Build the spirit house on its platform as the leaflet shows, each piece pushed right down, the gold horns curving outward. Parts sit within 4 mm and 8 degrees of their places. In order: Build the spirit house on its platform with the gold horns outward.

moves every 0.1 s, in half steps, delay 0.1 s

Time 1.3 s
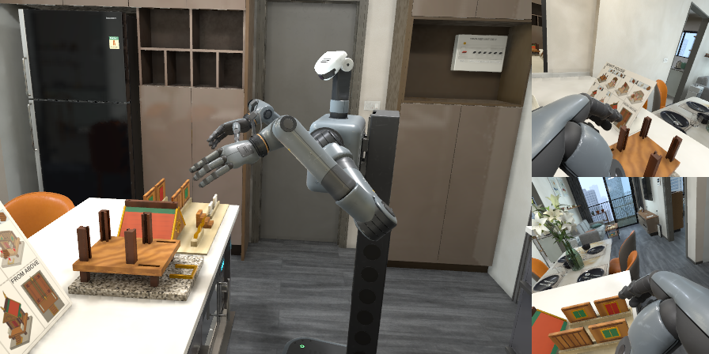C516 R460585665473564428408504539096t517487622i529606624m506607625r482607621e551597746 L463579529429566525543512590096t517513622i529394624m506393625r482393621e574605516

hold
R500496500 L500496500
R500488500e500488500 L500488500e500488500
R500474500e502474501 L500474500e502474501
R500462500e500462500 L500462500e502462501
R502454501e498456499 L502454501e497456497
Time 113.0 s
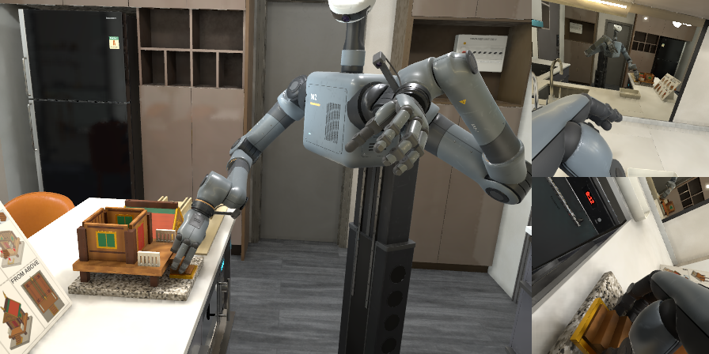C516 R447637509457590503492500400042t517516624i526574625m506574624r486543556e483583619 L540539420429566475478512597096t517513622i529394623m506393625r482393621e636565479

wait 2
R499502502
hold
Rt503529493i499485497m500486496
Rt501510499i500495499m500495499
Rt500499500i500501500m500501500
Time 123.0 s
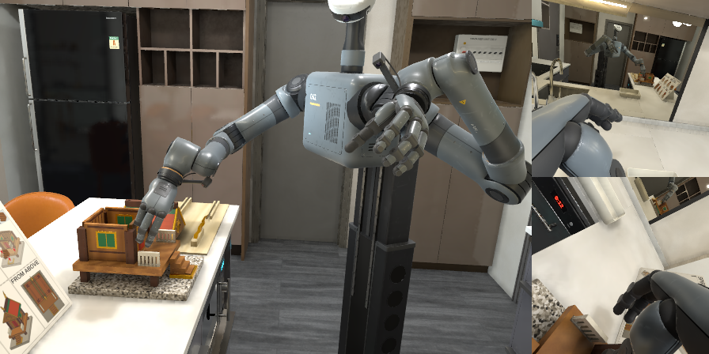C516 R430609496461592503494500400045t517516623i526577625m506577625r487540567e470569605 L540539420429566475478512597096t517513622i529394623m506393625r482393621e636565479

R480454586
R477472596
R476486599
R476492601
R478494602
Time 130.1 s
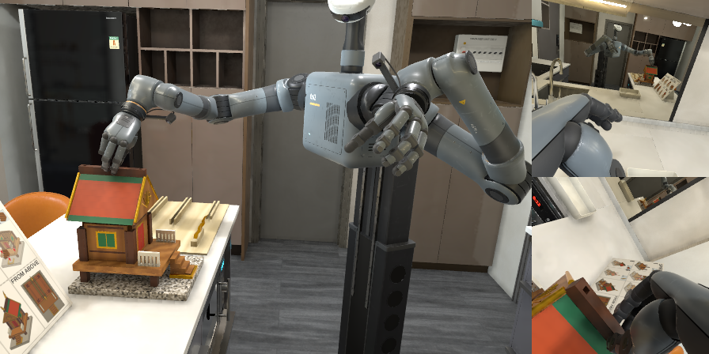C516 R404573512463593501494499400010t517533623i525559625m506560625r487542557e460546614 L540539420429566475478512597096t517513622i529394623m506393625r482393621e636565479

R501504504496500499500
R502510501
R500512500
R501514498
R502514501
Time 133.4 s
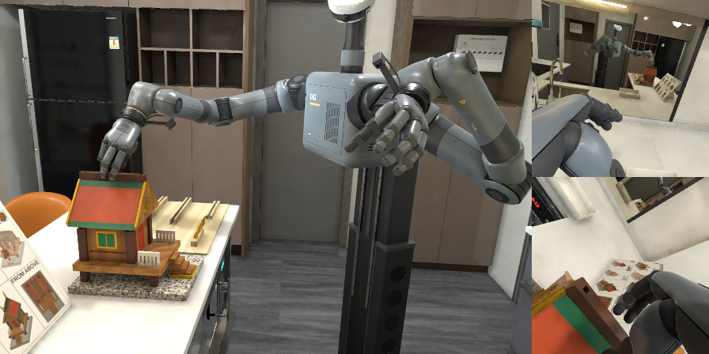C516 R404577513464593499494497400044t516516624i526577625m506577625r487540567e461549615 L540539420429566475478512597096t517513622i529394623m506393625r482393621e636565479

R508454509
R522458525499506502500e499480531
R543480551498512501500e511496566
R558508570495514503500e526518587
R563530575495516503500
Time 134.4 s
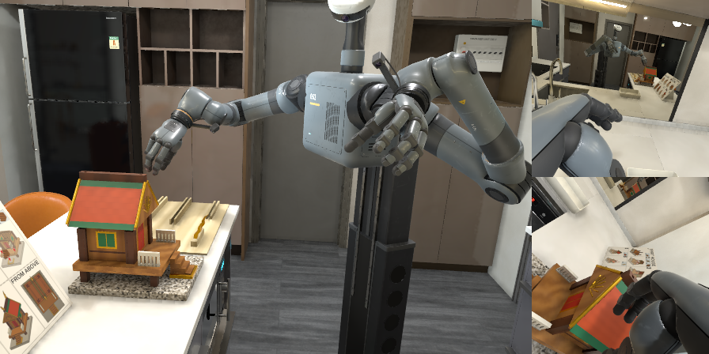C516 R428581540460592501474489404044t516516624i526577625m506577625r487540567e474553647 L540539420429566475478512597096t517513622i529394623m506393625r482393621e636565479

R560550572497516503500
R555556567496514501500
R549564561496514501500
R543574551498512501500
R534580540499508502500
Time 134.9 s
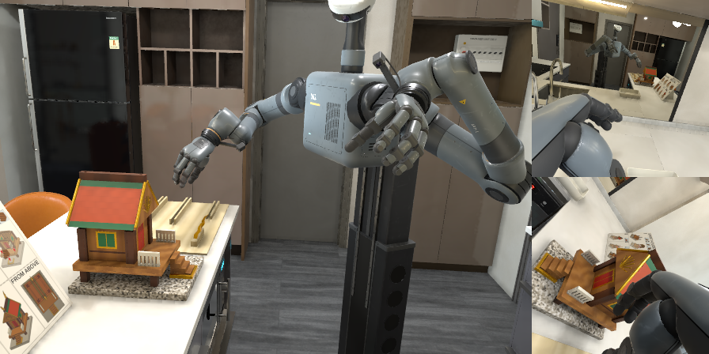C516 R443596559458591502462485409044t516516624i526577625m506577625r487540567e494555665 L540539420429566475478512597096t517513622i529394623m506393625r482393621e636565479

R522586530499506502500
R513588519
R507588511500502500500
R501582504
R500568500
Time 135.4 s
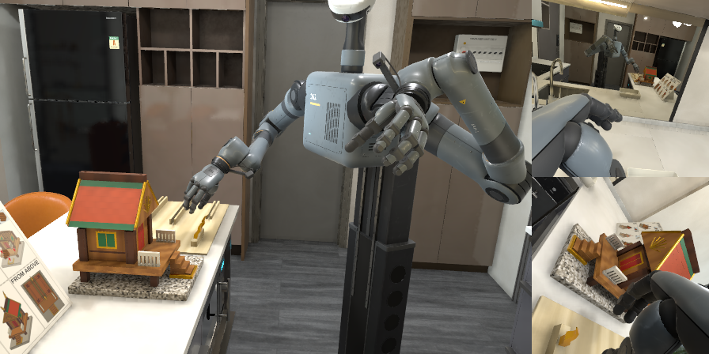C516 R448619565457590503458484411044t516516624i526577625m506577625r487540567e508566668 L540539420429566475478512597096t517513622i529394623m506393625r482393621e636565479

R500548500e509522490
R500526500
R500508500
R500502500
hold
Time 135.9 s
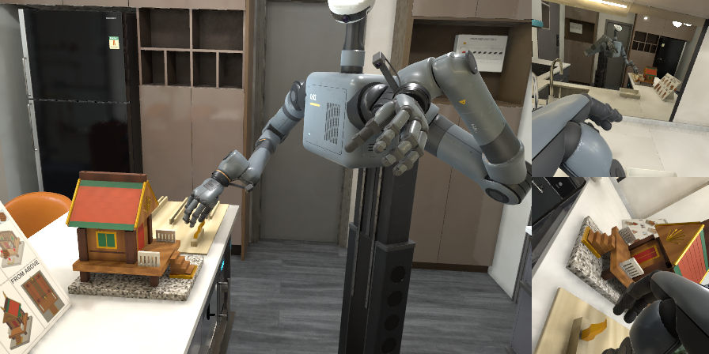C516 R448628565457590503458484411044t516516624i526577625m506577625r487540567e511571666 L540539420429566475478512597096t517513622i529394623m506393625r482393621e636565479

hold
R502506499t500506500i499494500m500494500
R505516497
R504528499t500505500i499494500m500494500
R502536501t500505500i499494500m500494500
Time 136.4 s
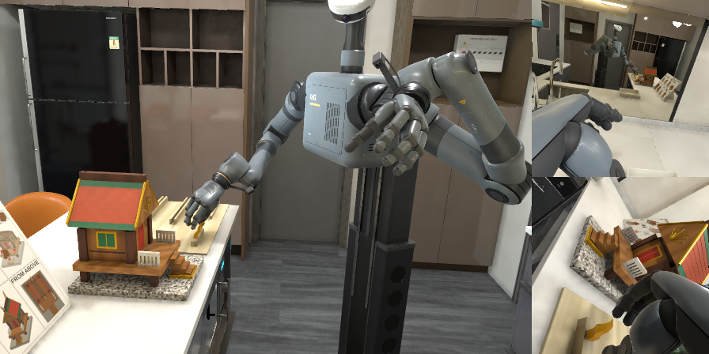C516 R449631564457590503458484411034t516521624i526571625m506572625r487540567e512573665 L540539420429566475478512597096t517513622i529394623m506393625r482393621e636565479

R500534500t500504500i499494500m500494500
R500524500t500505500i499493500m500494500
R500512500t500505500i499493500m500494500
Rt500505500i499493500m500494500
Rt500505500i499493500m500494500
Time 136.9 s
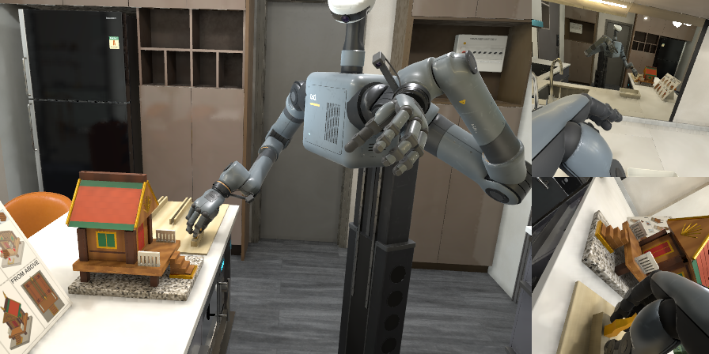C516 R449637564457590503458484411018t517528624i525561625m506563625r487540567e515576663 L540539420429566475478512597096t517513622i529394623m506393625r482393621e636565479

Rt500505499i500498499m500494499
Rt500506500m500494500
R499500502501500498500m500494500
Rt500504500m500495500
Rt500502500m500499500
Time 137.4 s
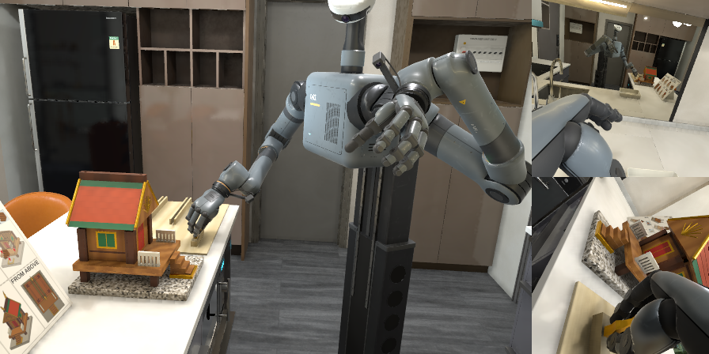C516 R449637564458591503458484411005t517535624i525560625m506553625r487540567e514576663 L540539420429566475478512597096t517513622i529394623m506393625r482393621e636565479

Rt502513495i499492497m500495496r500500499
Rt503525489i499485495m500489493r500500497
Rt505533483i498480492m500485491
Rt505530485m500489493r500500497
Ri498478491m500490494r500500497
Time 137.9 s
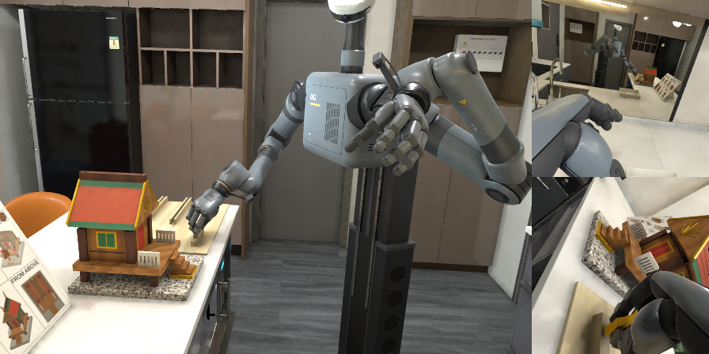C516 R449637564458591503458484411000t516540622i525561625m506546621r487540564e514576663 L540539420429566475478512597096t517513622i529394624m506393625r482393621e636565479

Rr500500497
R502498501i498477490r500500497
R500488500m500490494r500500497
R500474500
R500454500r500501498
R500438500
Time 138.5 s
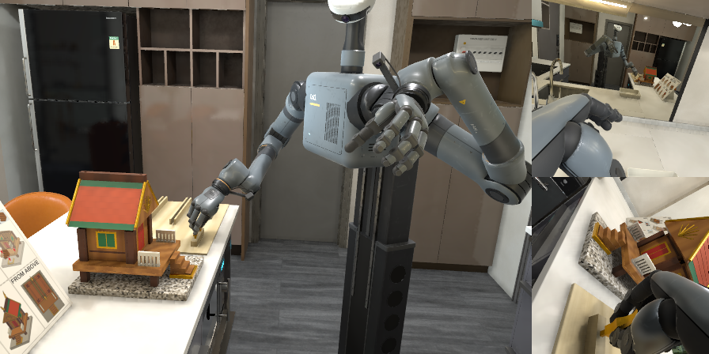C516 R449634564458591503458484411000t516540622i525560625m506545621r487540559e513575664 L540539420429566475478512597096t517513622i529394623m506393625r482393621e636565479

R499420496
R497404491r500501499
R491400481e453456505
R485402468498500499500e444466491
R478408456
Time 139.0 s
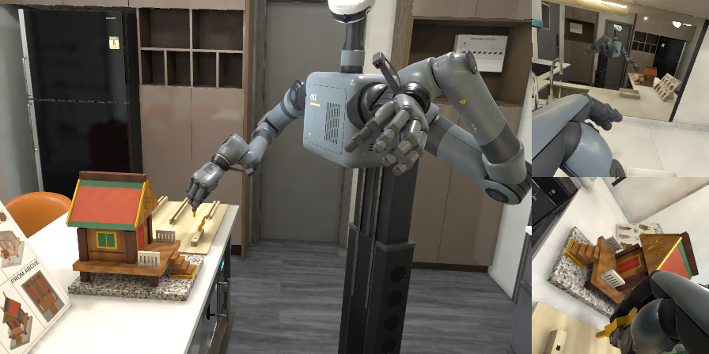C516 R448612562458591503458484411000t516540622i525560625m506545621r487542557e505565667 L540539420429566475478512597096t517513622i529394623m506393625r482393621e636565479

R472416448
R467424438
R465432429499500498500
R462436426
R460438425498500499500
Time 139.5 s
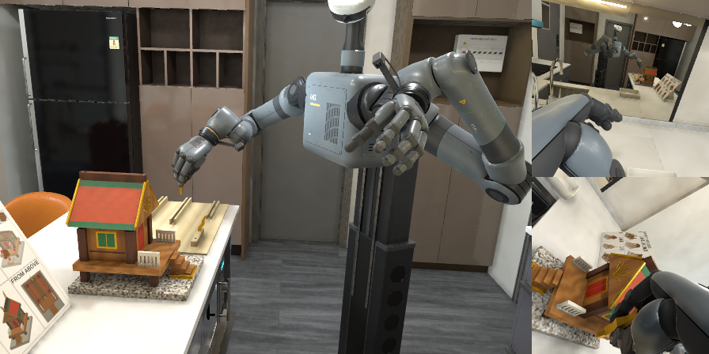C516 R440590547459591502458483411000t516540622i525560625m506545621r487542557e486563655 L540539420429566475477512597096t517513622i529394623m506393625r482393621e636565479

R462440424496500499500
R462438424
R462438426
R462440426498500499500
R464446433496500499500t507529486i498476490r500501499
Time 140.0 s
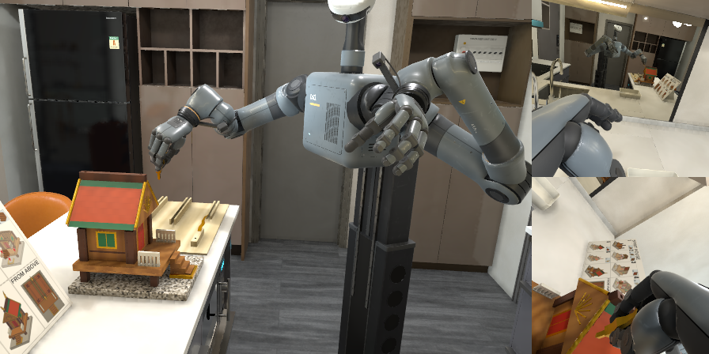C516 R429573526460592501458483411000t516540622i525560625m506545621r487542557e470561632 L540539420429566475477512597096t517513622i529394623m506393625r482393621e636565479

R469456443
R480482463
R491506483
R497510495
hold
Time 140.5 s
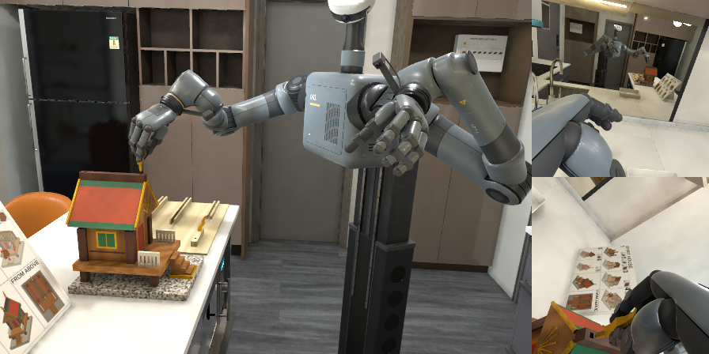C516 R422565513461592500457482411000t516540622i525560625m506545621r486543556e464557618 L540539420429566475478512597096t517513622i529394623m506393625r482393621e636565479

R499502502
hold
hold
hold
R500498500496498501500
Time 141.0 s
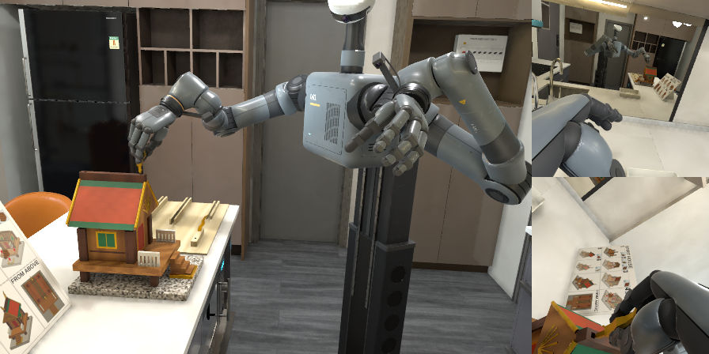C516 R422566513460592500457482411000t516540622i525560625m506545621r486543556e464557618 L540539420429566475478512597096t517513622i529394623m506393625r482393621e636565479

R502498501494498500500
R502500501494498500500
R500500500494498500500
R500502500i498475489m500490494
R500504500
